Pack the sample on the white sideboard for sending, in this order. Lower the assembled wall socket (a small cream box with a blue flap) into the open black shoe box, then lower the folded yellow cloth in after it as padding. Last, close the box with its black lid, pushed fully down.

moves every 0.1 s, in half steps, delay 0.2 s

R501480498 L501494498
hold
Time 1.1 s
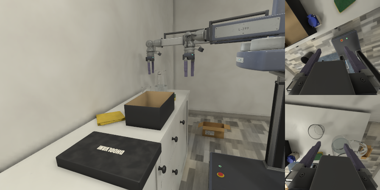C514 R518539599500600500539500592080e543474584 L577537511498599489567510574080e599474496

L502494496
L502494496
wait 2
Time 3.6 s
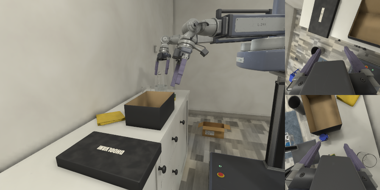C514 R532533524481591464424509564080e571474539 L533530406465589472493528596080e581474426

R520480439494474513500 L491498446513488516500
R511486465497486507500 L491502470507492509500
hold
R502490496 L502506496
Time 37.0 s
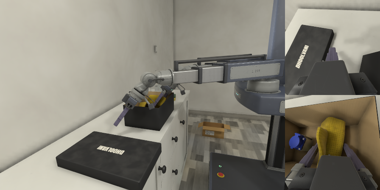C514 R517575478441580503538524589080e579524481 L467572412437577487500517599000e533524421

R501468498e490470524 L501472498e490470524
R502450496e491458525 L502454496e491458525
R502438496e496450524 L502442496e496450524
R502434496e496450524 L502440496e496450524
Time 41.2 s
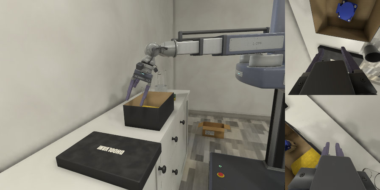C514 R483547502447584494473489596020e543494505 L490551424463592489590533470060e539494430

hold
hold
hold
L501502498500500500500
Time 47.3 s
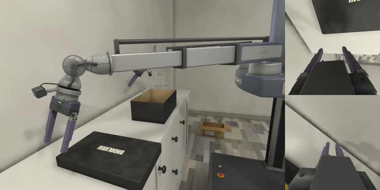C514 R472553541436577503486484598020e539504533 L433561355469593481587520456067e478504373

L499506497
R501496498e484510526 L499514497e485510530
R501512498e485526529 L501530498e485526530
R501532498e482540527 L501550498e485540530
R502546496e479550528 L501564498e482550527
R500550496e477550527 L501568498500500500500e478550525
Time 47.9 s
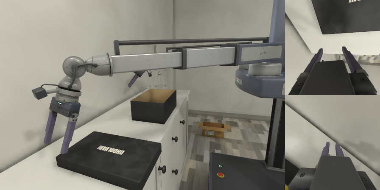C514 R472556541436577503486484598020e539508533 L433564355468593481587520456067e477508373

R502548496e480550526 L501566498e482550527
R501544498e482550527 L501564498e484550528
R501540498e486550527 L501562498e486550527
R499530497e491548526 L501552498e494548530
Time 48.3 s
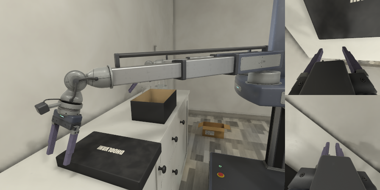C514 R472567541437578503485484598020e538518533 L433574355470593481588519456067e477518373

R502512496e491530525 Le492530529
R502496496
hold
L502504496
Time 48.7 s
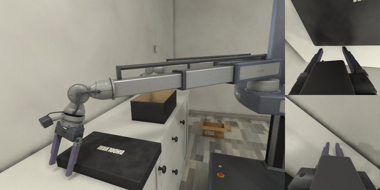C514 R472574541436576503486484598020e539524533 L433582356469593481587520456067e477524373

R501488498
hold
L503506503
L508506517
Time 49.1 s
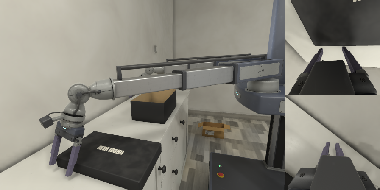C514 R472574541436577503486484598020e539524533 L433582355469593480587520456067e477524373

L514506532500502500500
L517506547500508500500
L519506556500514500500
L522506560500518500500
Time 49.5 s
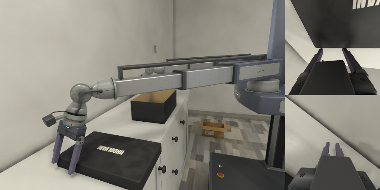C514 R472574541436577503486484598020e539524533 L434582359469593481587520455067e479524376

L524506561500518500500
L526504561500518500500
L526504560500518500500
L529504558500518500500
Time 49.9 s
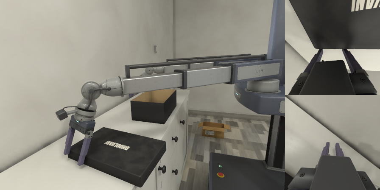C514 R472574541436576503486484598020e539524533 L438582371467593484581520445067e485524387

L530504557500518500500
L532504557502518501500
L531504553502516501500
L529504548500514500500
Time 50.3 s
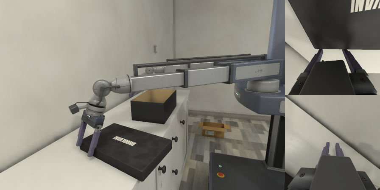C514 R472574541436576503486484598020e539524533 L443582382465593487575520437067e491524394

L526504540500512500500
L520504528500510500500
L516504518
L508504508502504501500
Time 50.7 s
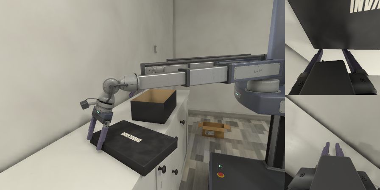C514 R472574541436576503486484598020e539524533 L449582392464593491568520430067e497524400

L501502498
L489502484
L486502481
L489504486
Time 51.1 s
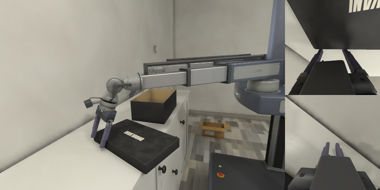C514 R472574541436576503486484598020e539524533 L451582394463593493566520428067e499524402

L496504494
hold
hold
R501484498 L501500498
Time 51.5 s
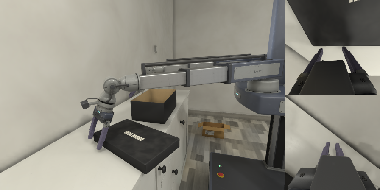C514 R472574541436576503486484598020e539524533 L448582392464593493566520428067e497524400

R501472498e485486524 L501488498e486486527
R501456498e485468524 L501472498e486468527
R502442496e487456525 L501458498e486456527
R502442496e485454524 L502458496e486454527
R502454496e484466526 L502470496e486466527
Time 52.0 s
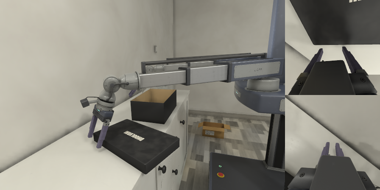C514 R472571541436576503486484598020e539522533 L448579392463593493566520428067e497522400

R499472497e484484526 Le486484527
Re484496526
hold
hold
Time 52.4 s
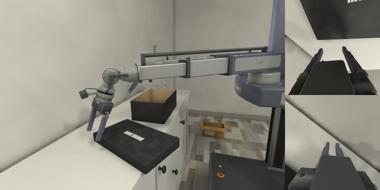C514 R472564541436576503486484598020e539515533 L449573392463593493566520428067e497515400

L501502498
hold
R501482498e486494527 L501498498e485494529
R501472498e486484527 L501488498e484484528
R501466498e486478527 L501482498e484478528
R502470496e486482527 L501486498e484482528
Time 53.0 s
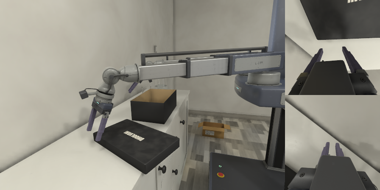C514 R472564541436576503486484598020e539515533 L449573392463593493566520428067e497515400

hold
hold
hold
hold
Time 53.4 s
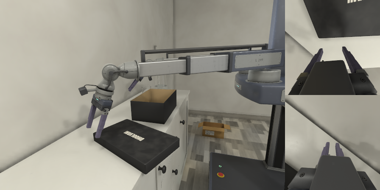C514 R472561541436576503486484598020e539512533 L449570392463593493566520428067e497512400

R487480470509486504500 L506498487500490504503
R473472438518472510500 L510492476502478512500
R458466401527458514500 L521486461503466519500
R454464382532450516500 L528484456506460522500
R452466370537446516500 L537482451506456522500
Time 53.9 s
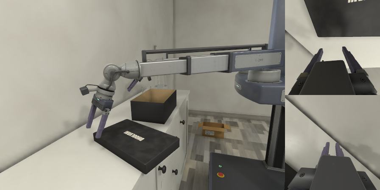C514 R469560536433575502478478595020e538512530 L449569391461592490570522432067e499512400

R456468365537444516500 L545484448506454522500
R463472364537444514500 L554486447507456518500
R468478364538444512500 L560490448508456517500
R473484362541444511500 L569494447507454514500
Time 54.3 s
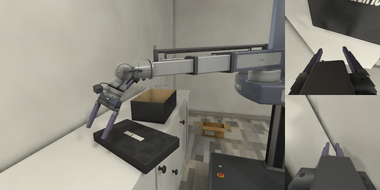C514 R461556512427568493451455575020e533512514 L456565382452586481582536455070e511512398

R476488359542444509500 L577496448508454512500
R483494359542444508500 L585502454511454509500
R489500360543444506500 L594506456514452508500
R495508362545442502500 L601512459515448505500
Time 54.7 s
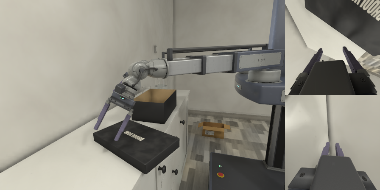C514 R454554483426565482433433533020e526512492 L471563371451582469587547486070e528512395

R500514360548438501500 L610516463518446504500
R505522363548436499500 L618520469521444502500
R510526367549434497500 L623524477523442501500
R515528385544440495500 L616526485522446499500
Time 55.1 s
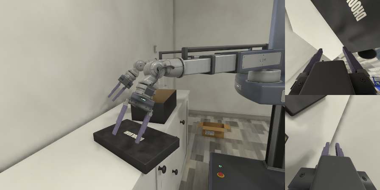C514 R453556460432570476430429491020e521512478 L488563365459583463585550517070e538512394

R516526402540446493500 L602526492522452499500
R517520431529458493500 L578522497519462497500
R512514453521470496500 L556518501514474497500
R509506475511484496500 L530514500507486499500
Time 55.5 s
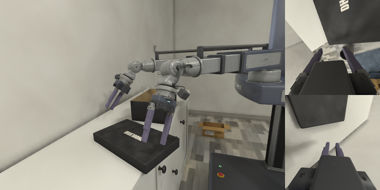C514 R456563435446580473444443440020e514512456 L512567362472589464570544556070e554512392

L512510498503494499500
hold
R501498498500500500500
L501508498
